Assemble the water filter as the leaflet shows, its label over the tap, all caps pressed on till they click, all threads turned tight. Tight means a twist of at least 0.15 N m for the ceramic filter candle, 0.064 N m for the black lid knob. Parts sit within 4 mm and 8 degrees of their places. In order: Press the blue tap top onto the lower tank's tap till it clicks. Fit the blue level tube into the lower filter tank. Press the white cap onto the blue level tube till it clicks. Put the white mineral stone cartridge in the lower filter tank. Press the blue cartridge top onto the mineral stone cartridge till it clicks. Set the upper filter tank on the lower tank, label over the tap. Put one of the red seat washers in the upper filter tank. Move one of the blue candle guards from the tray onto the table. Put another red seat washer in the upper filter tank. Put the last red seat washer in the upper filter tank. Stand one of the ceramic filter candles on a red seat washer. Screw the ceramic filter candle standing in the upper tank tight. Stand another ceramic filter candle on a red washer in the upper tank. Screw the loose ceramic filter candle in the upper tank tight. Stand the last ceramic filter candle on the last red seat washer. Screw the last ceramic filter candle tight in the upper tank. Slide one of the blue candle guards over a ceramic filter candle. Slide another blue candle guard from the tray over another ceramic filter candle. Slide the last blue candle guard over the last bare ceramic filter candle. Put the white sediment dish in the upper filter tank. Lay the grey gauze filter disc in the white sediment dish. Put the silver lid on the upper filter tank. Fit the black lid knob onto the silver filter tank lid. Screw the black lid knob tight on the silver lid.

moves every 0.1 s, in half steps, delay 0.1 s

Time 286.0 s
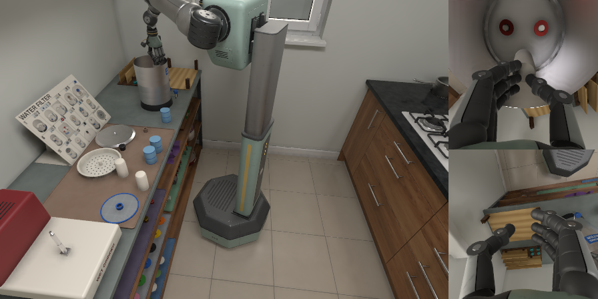C541 R472625682500600500482500402025t500477645i523521647m500521646r477520646e543542687 L402653631500600500423500564006t500513645i523488647m500490646r477488647e426553562

L498508494500612500500e502508504
L498508494500612500500e502512506
L498508494500614502500e502512506
L498508494500610502500m500496503e502508504
L496508496500612500500e504506506
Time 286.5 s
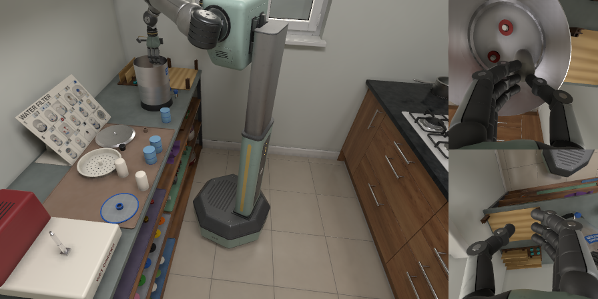C541 R472625682500600500482500402025t500477645i523521647m500521646r477520646e543542687 L402653630500600500517500599007t500513645i523488647m500489646r477489647e426553562

L496508498500614500500r500499500e504508506
L498508498500610500500e502508504
L500508498500608500500e504506506
L500508500500590498500m500495502e504502504
L502508500500570498500e506502506
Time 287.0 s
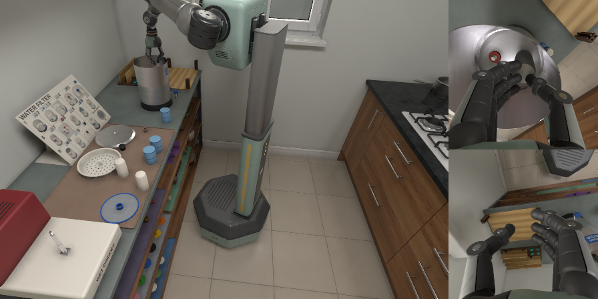C541 R472625682500600500482500402025t500477645i523521647m500521646r477520646e543542686 L401653630499600500592501538005t500513645i523488647m500490646r477488647e426552562

L502508500500538500500m500493503
L502508498502512500500m500493503
Lt500501500m500493503
hold
L502504500m500492503
